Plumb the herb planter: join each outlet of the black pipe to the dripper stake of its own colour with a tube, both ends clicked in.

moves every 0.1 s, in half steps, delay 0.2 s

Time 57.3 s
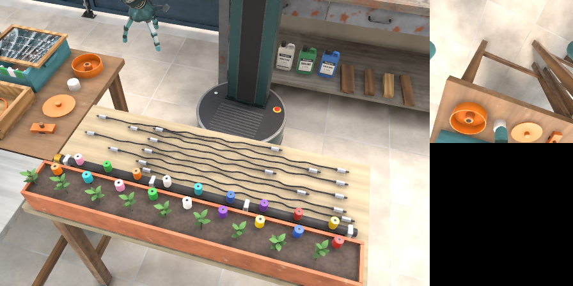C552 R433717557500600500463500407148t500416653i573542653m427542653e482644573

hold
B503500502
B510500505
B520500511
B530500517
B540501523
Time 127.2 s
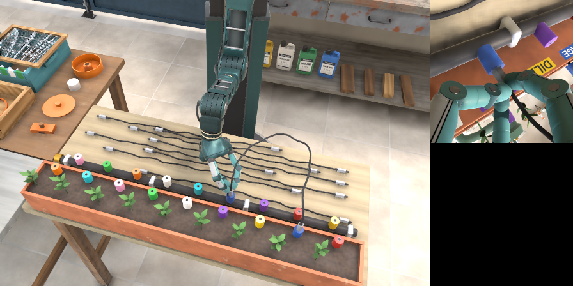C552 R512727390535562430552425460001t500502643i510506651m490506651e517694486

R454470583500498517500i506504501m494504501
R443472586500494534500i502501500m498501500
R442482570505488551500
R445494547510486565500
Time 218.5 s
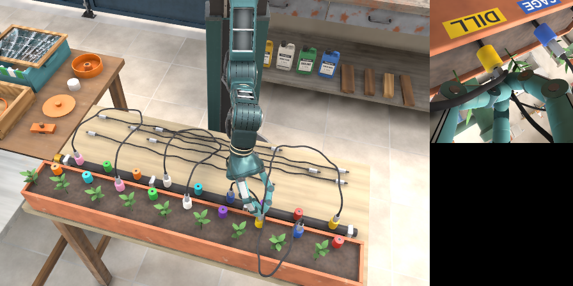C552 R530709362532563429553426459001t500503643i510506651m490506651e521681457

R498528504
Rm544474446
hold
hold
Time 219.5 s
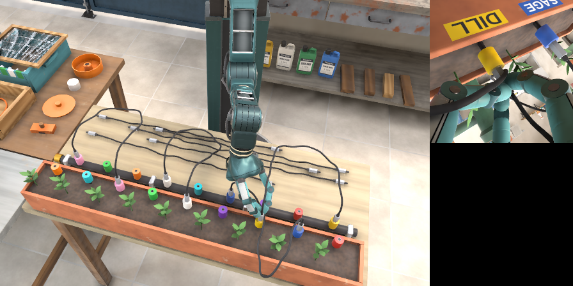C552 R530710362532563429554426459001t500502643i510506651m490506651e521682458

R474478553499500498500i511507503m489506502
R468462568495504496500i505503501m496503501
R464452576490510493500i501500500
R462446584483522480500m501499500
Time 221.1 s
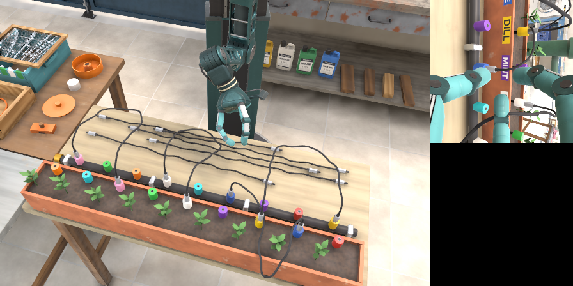C552 R520706418516550415437438453030t500477653i520512652m480511652e524697511

R532540534533528447500
R532540531536526447500
R531540529537526449500
R529538526537526449500
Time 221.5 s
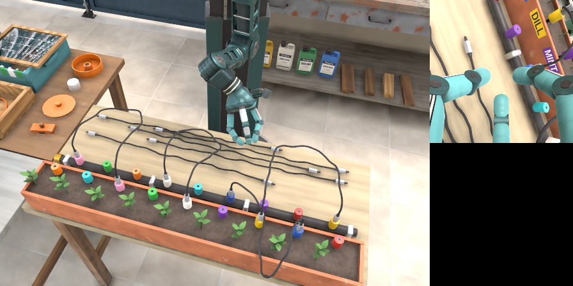C552 R528716425521562424410482460030t500477653i520512652m480511652e528696518

R529536523537526449500
R528534522538528450500
R527534520539528452500
R525534517539528452500
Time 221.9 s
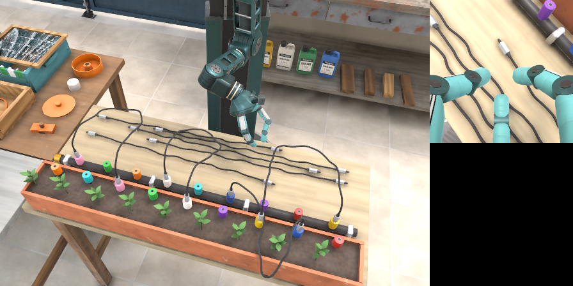C552 R535724431534570437406527480030t500477653i520512652m480511652e530695521

R521532512539528452500
R518532504539532452500
R515532497536534454500
R507534483532538455500
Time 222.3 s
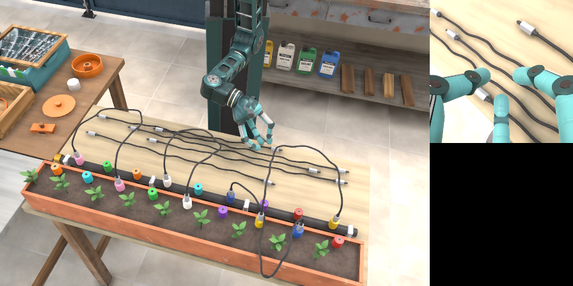C552 R540731435548571449422561512030t500477653i520512652m480511652e531694523

R497532465527538458500
R486522436517528473500
R476510416508516487500
R474504420502508496500
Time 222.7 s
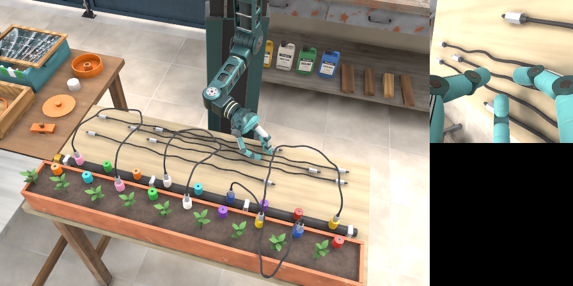C552 R541738429557565450453576545030t500477653i520512652m480511652e531695522

R477502438498504501500
R488498467
hold
hold
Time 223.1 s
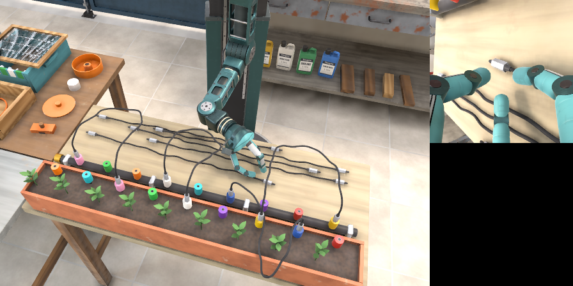C552 R536739413557564448458577548030t500477653i520512652m480511652e524697510

R500500500
hold
R505498496498504504500
R511498495494506509500
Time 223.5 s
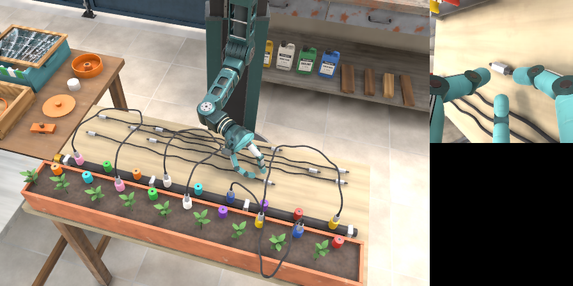C552 R536738413556564448458577548030t500477653i520512652m480511652e523697509

R519512486
R526528478
R522528476500502500500
R514518482
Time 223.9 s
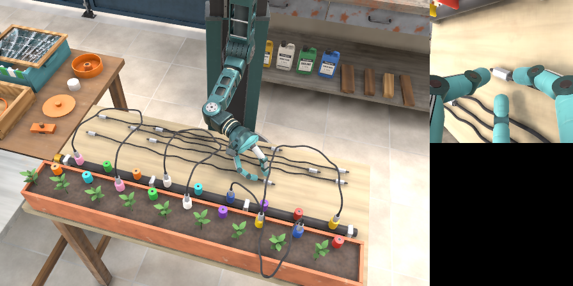C552 R539740411552565445456576547030t500477653i520512652m480511652e524697511

R507508493
Rt500503500i499499500m502499500
R501504502t500504499i497498499m504498499
Rt500513494i485491493m515491492
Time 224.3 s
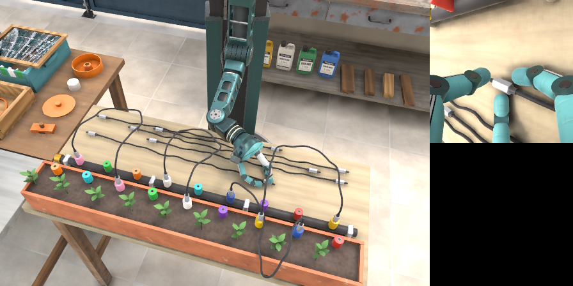C552 R541743408552565444456576548028t500477653i519511652m481511652e522697508

R500506500t500525485i470483479m530482478
Rt500527483i468481474m532481473
Rt500516490m529483476
R500500500t500510495i470483475m530483475
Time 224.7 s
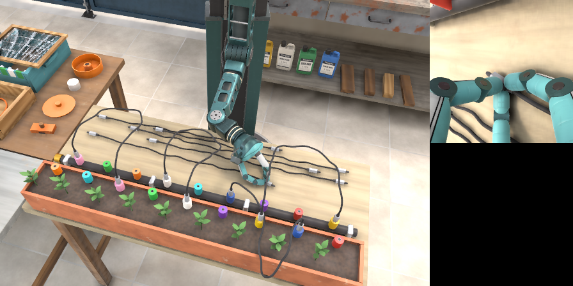C552 R542744408552565444456576548001t500497643i511506648m490506648e522697508

Rt500510494i469482473m531482473
Rt500511493i468481471m532481471
Rt500513492i467481469m533481469
Rt500513491i466480468m534480468
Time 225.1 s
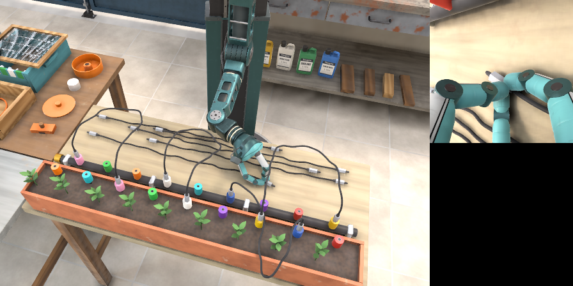C552 R541744408552565444456576548000t500500642i511506649m490506649e522697507

Rt500514490i465480466m535480466
Rt500515489i464479465m536479465
Ri463479464m537479464
R501500502t500516488i463479462m538478462
R498480511500498500500t500517487i462478460m538478460
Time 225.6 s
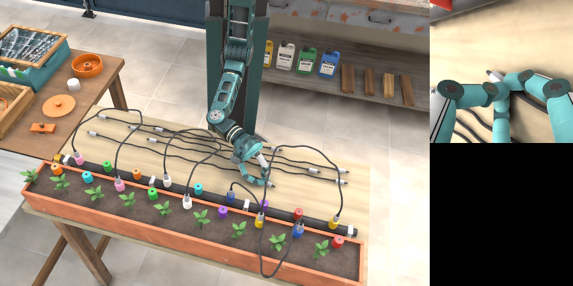C552 R541744408552565444456576548000t500501642i510506650m490506650e522697507

R496458525501498502500t500518486i461478459m539477459
R489446553502504503500i461477458m540477458
R482440575504506505500t500519485i460477456m540477456
R472422567501496512500t500520484i459477455m541476455
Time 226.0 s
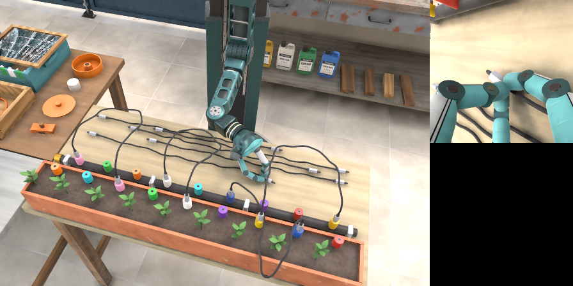C552 R541740410552565445455576548000t500501643i510506650m490506650e523697511

R462406550498486524500t500520483i459476453m541476453
R456410532487478537500t500521482i458476452m542476452
R455424520474474546500t500522481i458476450m542475450
R457438509465472550500
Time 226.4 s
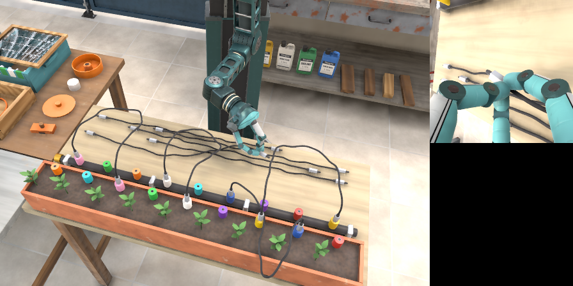C552 R535723424546571446447571547000t500501643i510506651m490506651e530695522

R460448502460472551500t500523480i457475448m543475448
R462456498460472551500
R461460494462474550500
R459466488465476550500
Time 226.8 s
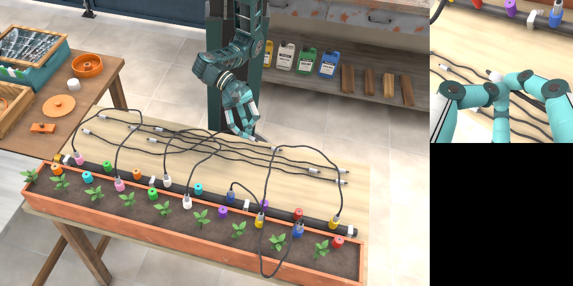C552 R526709427531571437417553519000t500502643i510506651m490506651e531695518

R455472483467476553500
R450480475472478557500
R444490467477480561500
R438500456484482563500
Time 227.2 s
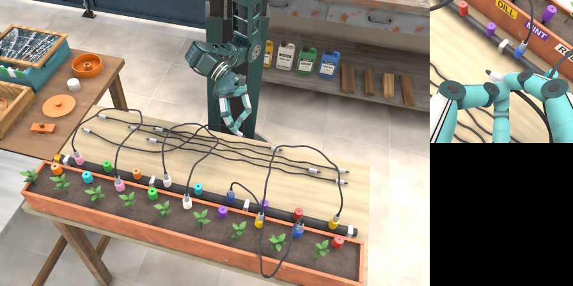C552 R516701425517562424402518492000t500502643i510506651m490506651e528696513

R434508447491486566500
R432514441498488566500
R430518437504490566500
R439530436513488565500
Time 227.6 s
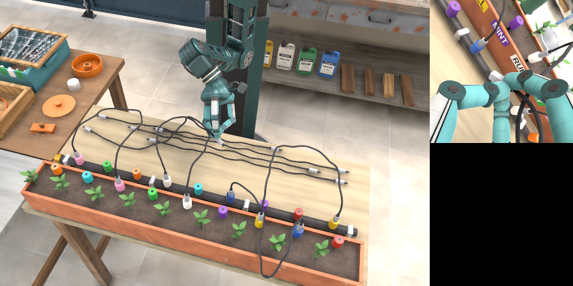C552 R502701416500557418407470479000t500502643i510506651m490506651e520697504

R455542439519486560500
R481550450522482551500
R503552460524478540500
R514554475522480524500
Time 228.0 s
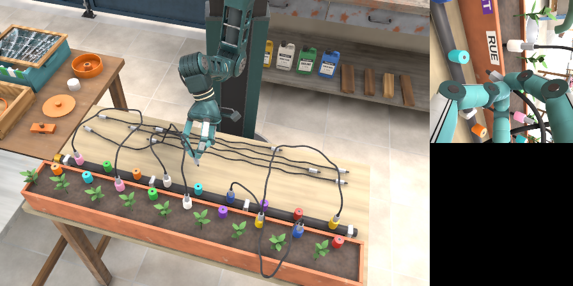C552 R489707403481559421433433466000t500502643i510506651m490506651e514695492

R516552488520486510500
R508532497512494503500
R503510500504498499500
hold
